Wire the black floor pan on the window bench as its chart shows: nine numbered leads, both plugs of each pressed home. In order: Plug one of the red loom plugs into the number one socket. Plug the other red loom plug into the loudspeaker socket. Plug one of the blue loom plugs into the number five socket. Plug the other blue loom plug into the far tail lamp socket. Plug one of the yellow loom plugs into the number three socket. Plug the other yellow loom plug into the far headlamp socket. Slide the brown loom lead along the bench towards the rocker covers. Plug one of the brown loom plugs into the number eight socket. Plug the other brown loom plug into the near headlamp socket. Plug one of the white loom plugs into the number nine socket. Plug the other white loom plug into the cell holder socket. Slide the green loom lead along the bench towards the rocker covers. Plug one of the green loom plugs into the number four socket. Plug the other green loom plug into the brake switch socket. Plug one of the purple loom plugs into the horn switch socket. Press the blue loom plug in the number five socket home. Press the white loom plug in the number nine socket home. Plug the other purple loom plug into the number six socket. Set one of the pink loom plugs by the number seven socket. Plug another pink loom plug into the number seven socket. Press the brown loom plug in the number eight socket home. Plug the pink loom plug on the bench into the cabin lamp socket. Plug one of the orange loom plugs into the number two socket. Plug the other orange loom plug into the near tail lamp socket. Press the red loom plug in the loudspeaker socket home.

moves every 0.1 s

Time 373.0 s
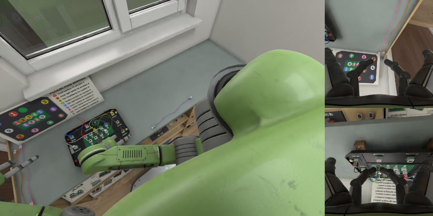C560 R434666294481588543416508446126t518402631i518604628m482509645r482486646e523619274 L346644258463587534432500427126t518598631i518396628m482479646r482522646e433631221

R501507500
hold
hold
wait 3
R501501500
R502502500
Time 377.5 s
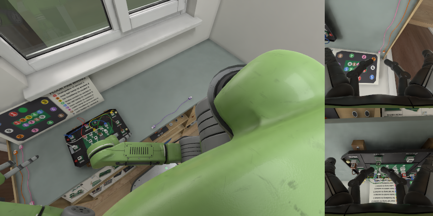C560 R434666295473588538419500441126t518402631i518604628m482511647r482480646e527620275 L346644258463587534432500427126t518598631i518396628m482479646r482522646e432631221

hold
hold
Rm500495499r500509500
Rr500510500
Rr500510499
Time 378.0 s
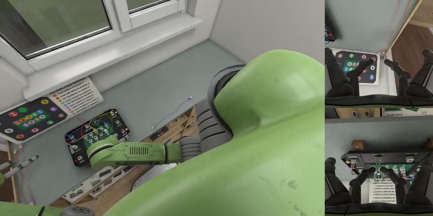C560 R434666295473588538419500441126t518402631i518604628m482508646r482486647e528620275 L346644258463587534432500427126t518598631i518396628m482479646r482522646e433631221

Rr500508499
Rr500508498
Rm500497499r500512497
Rm500496499r500512497
Rm500495498r500513496
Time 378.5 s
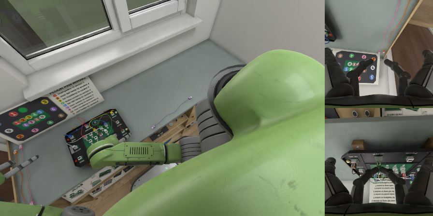C560 R434666295473588538419500441126t518402631i518604628m482508646r482493646e528620275 L346644258463587534432500427126t518598631i518396628m482479646r482522646e433631221

Rm500493497r500513495
Rm500490495r500513493
Rm500488494r500510494
hold
hold
hold
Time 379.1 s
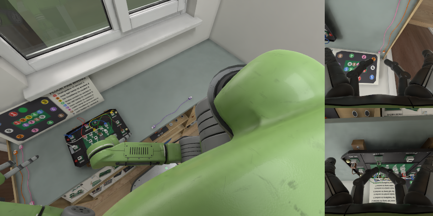C560 R434666295473588538419501441126t518402631i518604628m482508646r482493646e528620275 L346644258463587534432500427126t518598631i518396628m482479646r482522646e433631221

R502501500
R502500501
hold
Rm500497499r500502499
Rm500495498r500503498
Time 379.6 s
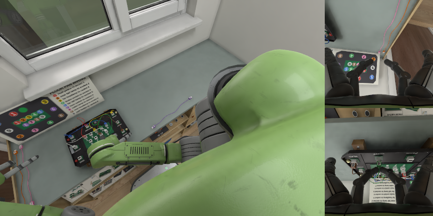C560 R434666296472588538419500441126t518402631i518604628m482508646r482493646e528620275 L346644258463587534432500427126t518598631i518396628m482479646r482522646e433631221

Rm500493498r500504498
Rm500492497r500506497
Rm500491496r500507496
Rm500490496r500509496
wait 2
R501502500
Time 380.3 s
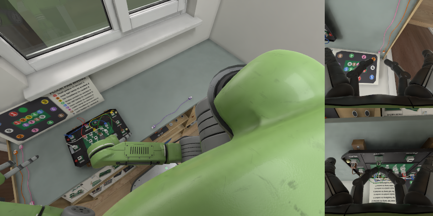C560 R434666296472588538419500441126t518402631i518604628m482507646r482492646e528620275 L346644258463587534432500427126t518598631i518396628m482479646r482522646e433631221

R501504500
R502506500m500499499r500503499
R502509500m500498499r500505499
R502509500m500497498r500507498
R502509500m500495498r500508498
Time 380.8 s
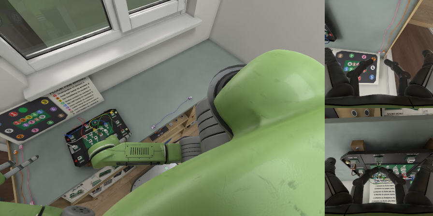C560 R434667296472588539419500441126t518402631i518604628m482508646r482492646e528621275 L346644258463587534432500427126t518598631i518396628m482479646r482522646e432631221

Rm500494498r500510497
Rm500492498r500511497
hold
hold
R501506499
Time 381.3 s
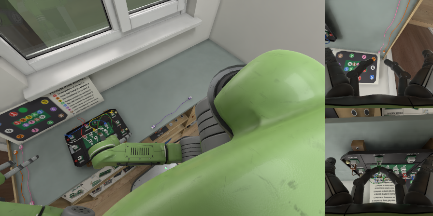C560 R434667296471587539419500441126t518402631i518604628m482508646r482493646e528621275 L346644258463587534432500427126t518598631i518396628m482479646r482522646e432631221

R501503500
R501501500
R501499500
R501499500
R501499500m500496498r500501498
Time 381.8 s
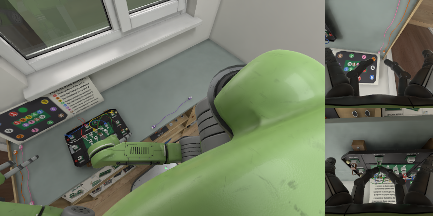C560 R434667296473588538419500441126t518402631i518604628m482509647r482494647e528620275 L346644258463587534432500427126t518598631i518396628m482479646r482522646e433631221

Rm500494496r500499498
Rm500492495r500497498
Rm500491495r500499498
Rm500508499r500492499
Rm500508499r500491500
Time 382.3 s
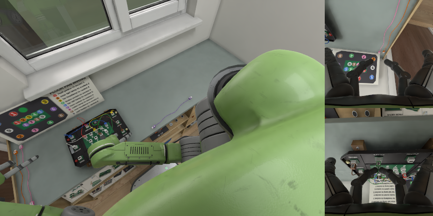C560 R434667296473588538419501441126t518402631i518604628m482508644r482488645e528620275 L346644258464587534432500427126t518598631i518396628m482479646r482522646e433631221

Rm500508499r500489501
R501499500m500512502r500491502
Rr500495501
Rm500506503r500498501
Rm500502501
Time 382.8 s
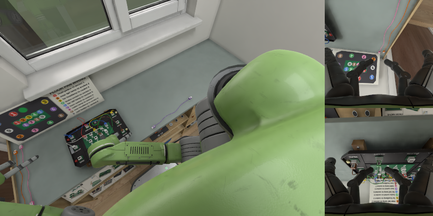C560 R434667296473588538419500441126t518402631i518604628m482521646r482478647e528620275 L346644258463587534432500427126t518598631i518396628m482479646r482522646e433631221

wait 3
R501496500
R501490500
R501478499
R501467499
R501458499
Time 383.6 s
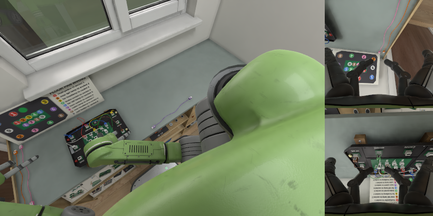C560 R434659296472588538419500441126t518402631i518604628m482521646r482478647e527618275 L346644258463587534432500427126t518598631i518396628m482479646r482522646e433631221

R501456499e490491500 Le500499500
R500462499e489497500 Le500498500
R500472500e490499500
R501485500e493500500 Le500499500
R501494500
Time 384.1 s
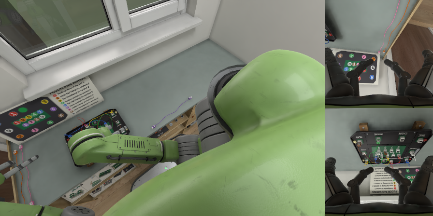C560 R434642296472588538419500441126t518402631i518604628m482521646r482478647e523615275 L346644258463587534432500427126t518598631i518396628m482479646r482522646e433630221

hold
hold
R503500507
R504500516499501500500
R507500529498501499500
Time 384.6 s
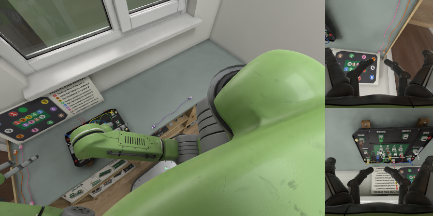C560 R435642300473589537419500442126t518402631i518604628m482521646r482478647e523616275 L346644258463587534432500427126t518598631i518396628m482479646r482522646e433630221

R510499540498502498500
R515499552498502498500
R519499559498503498500
R524500561498503499500
R527500560498503499500
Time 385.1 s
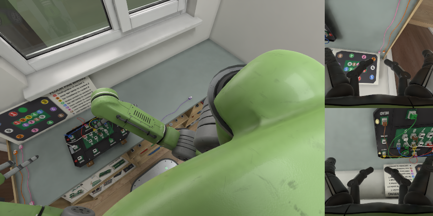C560 R443642328477591534417500445126t518402631i518604628m482521646r482478647e523616279 L346644258464587534432500427126t518598631i518396628m482479646r482522646e433630220

R531500558499502500500
R535500556500502500500
R539501553500503500500
R542500550500503501500
R545500548501502501500
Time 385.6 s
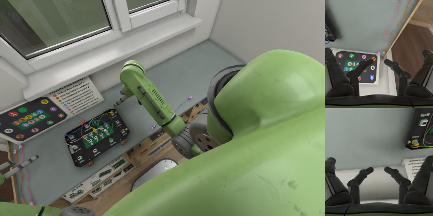C560 R462643356478592533415498448126t518402631i518604628m482521646r482478647e524616284 L346644258463587534432500427126t518598631i518396628m482479646r482522646e433630220

R548501545502502501500
R551501542502503501500
R554501539503503501500
R556501535504502501500
R558501531504502501500
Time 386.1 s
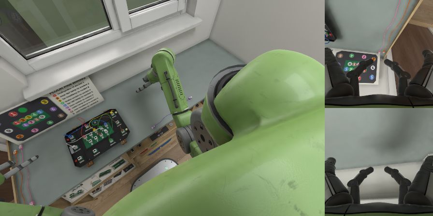C560 R489644377476590536413497450126t518402631i518604628m482521646r482478647e527618287 L346644258463587534432500427126t518598631i518396628m482479646r482522646e433630220

R560501527504503501500
R560502524504503501500
R556502519505503500500
R548501515
R535501510503502499500
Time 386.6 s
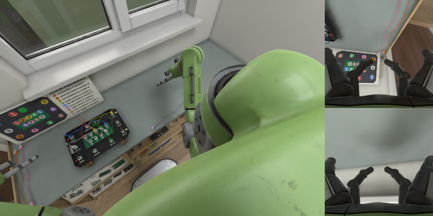C560 R516644388476587543412499453126t518402631i518604628m482521646r482478647e531619290 L346644258463587534432500427126t518598631i518396628m482479646r482522646e433630220

R523500506
R512499502502501499500
R504499500
hold
hold
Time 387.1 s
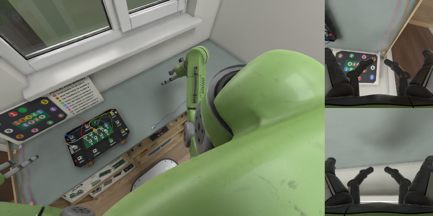C560 R520644389477587545411500454126t518402631i518604628m482521646r482478647e532620290 L346644258463587534432500427126t518598631i518396628m482479646r482522646e433630220

hold
B500499500
B500491500
B500477500
B500464500
B500462500
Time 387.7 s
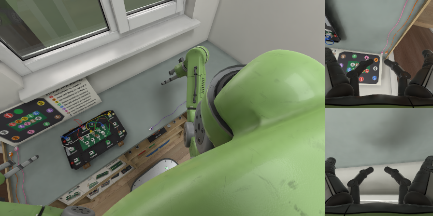C560 R521644390478587545411501455126t518402631i518604628m482521646r482478647e535620292 L347645259464587535432501427126t518598631i518396628m482479646r482522646e435630222

B500469499
hold
L495503495500500499500
hold
hold
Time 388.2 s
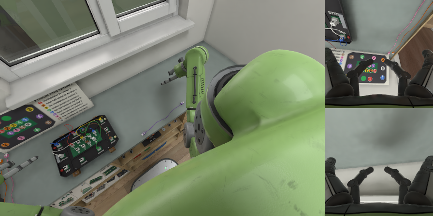C560 R519644389478587545411501454126t518402631i518604628m482521646r482478647e532620290 L346644257464587534432500427126t518598631i518396628m482479646r482522646e432630220

hold
hold
hold
hold
hold
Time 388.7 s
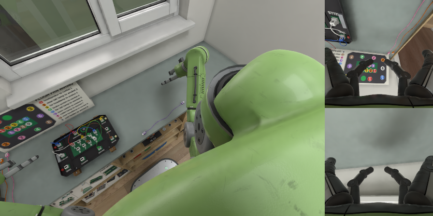C560 R520645389477587545411500454126t518402631i518604628m482521646r482478647e532620290 L346644257463587534432500427126t518598631i518396628m482479646r482522646e432630220

hold
hold
Lm500505500r500495500
hold
hold
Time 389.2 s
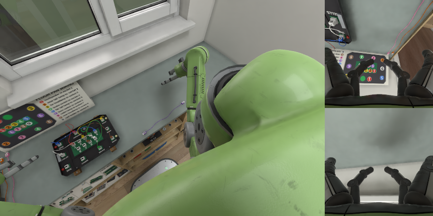C560 R520644389478587545411500454126t518402631i518604628m482521646r482478647e532620290 L346644258464587534432500427126t518598631i518396628m482482647r482519646e433630220

hold
hold
hold
hold
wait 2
R507499499500501500500 L506500504500499498500
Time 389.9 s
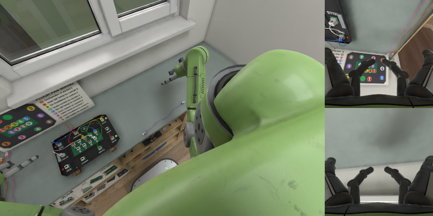C560 R520644389477587545411500454126t518402631i518604628m482521646r482478647e532620290 L346644258464587534432500427126t518598631i518396628m482484646r482517646e433630220

R515499499500502500500 L513501511500497496500
R527500498500504500500 L524502521500495493500
R537500498500506500500 L533502529500493490500
R547499497500508500500 L543503537500492487500
R554499497500509500500 L549504542500490485500
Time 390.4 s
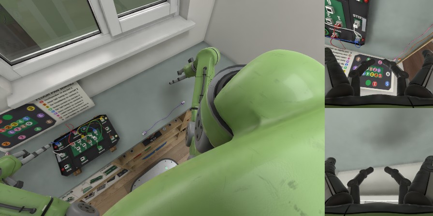C560 R535644389481587546408500462126t518402631i518604628m482521646r482478647e535620290 L360645270473591530440509420126t518598631i518396628m482484646r482517646e437628223

R557500497500509500500 L552504544500490484500
R558500497500509500500 L552504544500490483500
R558500497500509499500 L553504543500490483500
R556499497500510499500 L553503542500489483500
R550499497500509499500 L554502540500489483500e503489511
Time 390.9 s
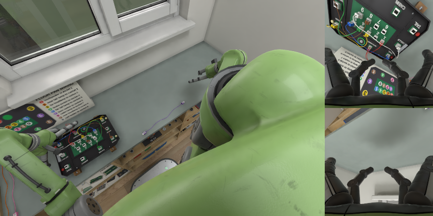C560 R565644388488587549403500477126t518402631i518604628m482521646r482478647e541619293 L387648292494596526461522411126t518598631i518396628m482484646r482517646e441621227

R543499497500507499500 L555501540501489483500
R531499498500505499500 L556501538501490483500
R520499498500504500500 L556500537501490483500
R510498498 L557498536501489483500
L557497534500489483500
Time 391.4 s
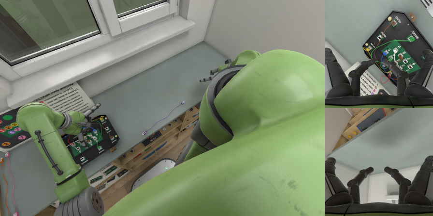C560 R579644387492587549401499485126t518402631i518604628m482521646r482478647e545618296 L416648313516595527487530405126t518598631i518396628m482484646r482517646e443616233

R500499499 L557497533501490483500e504497512
L557497532501490483500e505500511
R499499499 L559498531501489483500e506501510
L559497530501489483500e507501509
Re500500500 L559498528501489483500e508505509
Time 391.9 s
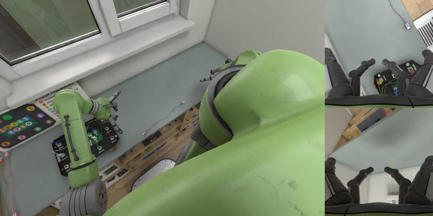C560 R579644387493587549401500486126t518402631i518604628m482521646r482478647e545618296 L447647330536587532514529405126t518598631i518396628m482484646r482517646e446615239

L560499527501489483500
L560500526501489483500
L560502524501490484500
L560504523501490484500
L560506522501489484500
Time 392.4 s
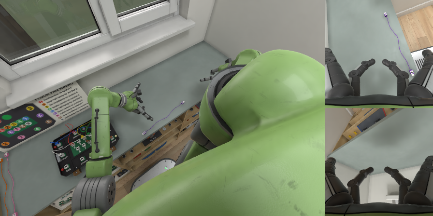C560 R579644387493587549401500486126t518402631i518604628m482521646r482478647e545617296 L478647343552575540538521410126t518598631i518396628m482484646r482517646e451617243

L560510520501489484500
L559513519501489484500
L559517518501490484500
L557520516502490485500
L553523514502490487500
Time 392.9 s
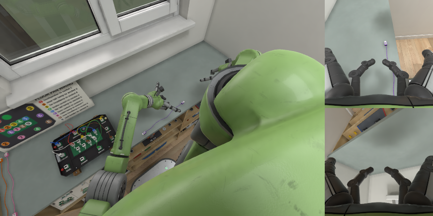C560 R579644387493587549401500486126t518402631i518604628m482521646r482478647e545617296 L509655354562560550558508419126t518598631i518396628m482484646r482517646e458621246

L547524512501491488500
L535523509501494491500
L523521506501496494500
L512516503502497496500
L504510501
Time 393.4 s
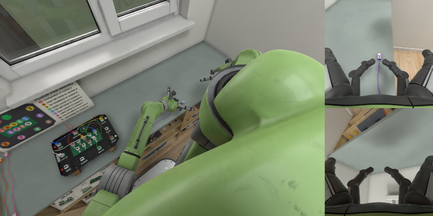C560 R579644387493587549401500486126t518402631i518604628m482521646r482478647e545617296 L526666359565551557566500425126t518598631i518396628m482484646r482517646e463624250

L500505499
hold
L499500499500500500500
hold
hold
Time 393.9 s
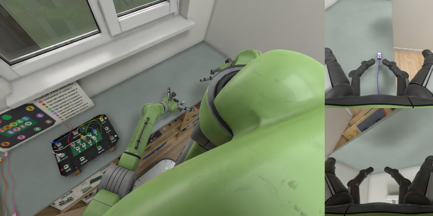C560 R579644387493587549401500486126t518402631i518604628m482521646r482478647e545617296 L526667359565550557566500425126t518598631i518396628m482484646r482517646e463625250

L500499499
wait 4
R499499498 L499499499
hold
L499499498
hold
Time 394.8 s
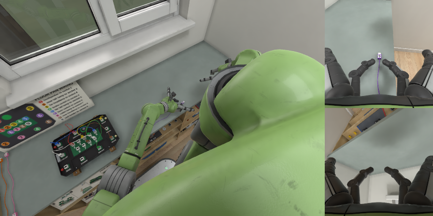C560 R579644387493587549401500486126t518402631i518604628m482521646r482478647e545617295 L526667359565550557566500425126t518598631i518396628m482484646r482517646e463625249

hold
Re499494499 L503502500e502493504
L506506501
L509508505
L510511507500499500500
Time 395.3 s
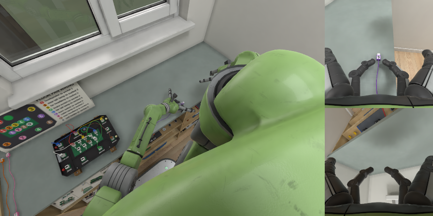C560 R579645387493587549401500486126t518402631i518604628m482521646r482478647e544617295 L529672361565550557566500425126t518598631i518396628m482484646r482517646e464625252

L510508507
L507508504
L503506501
L501504500
hold
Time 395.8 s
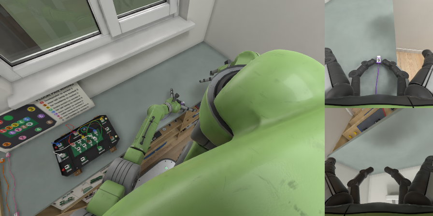C560 R579645387493587549401500486126t518402631i518604628m482521646r482478647e544617295 L531675363565550558567500426126t518598631i518396628m482484646r482517646e467624255

hold
Lm500499501r500499501
hold
Lm500509500r500492501
Lm500515495r500485495
Lm500514495r500486495
hold
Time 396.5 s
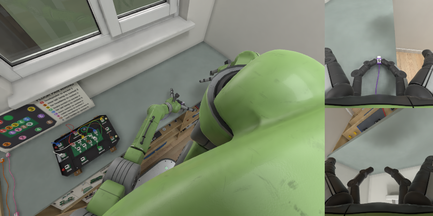C560 R579645387493587549401500486126t518402631i518604628m482521646r482478647e544617295 L531675363565550558567500426126t518598631i518396628m482489646r482513647e467624256

Lr499489495
hold
Lr499490495
Lr499490496
Lr499490496
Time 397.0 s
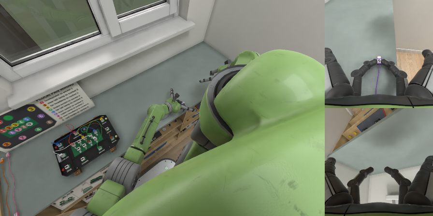C560 R579645387493587549401500486126t518402631i518604628m482521646r482478647e544617295 L531675363565550558567500426126t518598631i518396628m482490646r482513646e467624256

Lm501509496r499490496
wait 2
L499497498
L499492498
L499482500501500499500
L499471501503500498500
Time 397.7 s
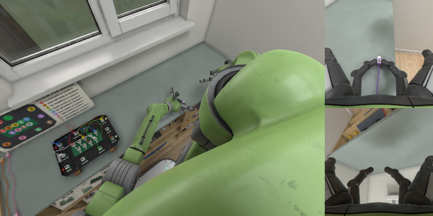C560 R579645387493587549401500486126t518402631i518604628m482521646r482478647e544617295 L531671363565549558567500426126t518598631i518396628m482489646r482513646e466624255

L498459501504500496500
L497448502506500493500
L494440501507501492500
L492436500508501491500
L488433498509500490500
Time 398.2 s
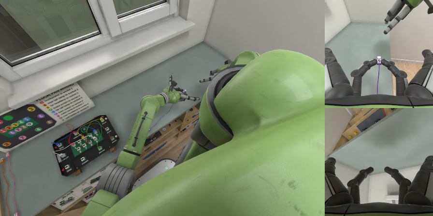C560 R579645387493587549401500486126t518402631i518604628m482521646r482478647e544617295 L528642364570534563567500425126t518598631i518396628m482489646r482513646e463622250

L485434496509500490500
L480436493509501490500
L476439491509501489500
L471446488509500490500
L467454485508500491500
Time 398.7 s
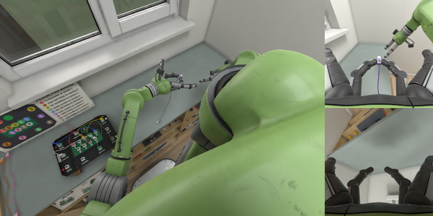C560 R579645387493587549401500486126t518402631i518604628m482521646r482478647e545617295 L516611360574511566567500426126t518598631i518396628m482489646r482513646e458622245

L463464481506500493500
L462473479504501495500
L464482479
L466489481
L468495486
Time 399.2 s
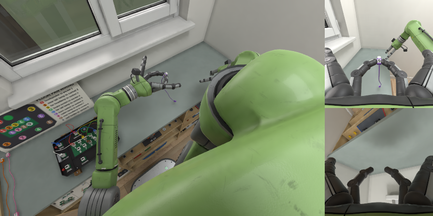C560 R579645387493587549401500486126t518402631i518604628m482521646r482478647e545617295 L498600350575504566566500425126t518598631i518396628m482489646r482513646e453623236

L469497490
L468500493
L465502493
L462506490
L459509486
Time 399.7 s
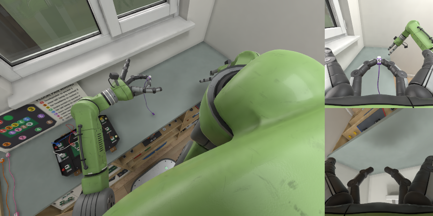C560 R579645387493587549401500486126t518402631i518604628m482521646r482478647e545617295 L480601346575504566566500425126t518598631i518396628m482489646r482513646e449624233

L455514481499500501500
L453517477498500503500
L453521475496501506500
L455523476495502509500
L461523479496504513500
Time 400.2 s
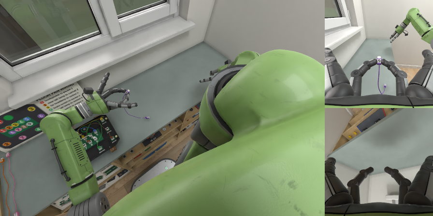C560 R579645387493587549401500486126t518402631i518604628m482521646r482478647e545617295 L457612334575515565565502424126t518598631i518396628m482489646r482513646e446624229

L469520483497506517500
L478517487499509521500
L485514490501512524500
L490513491502513525500
L491512491502513526500
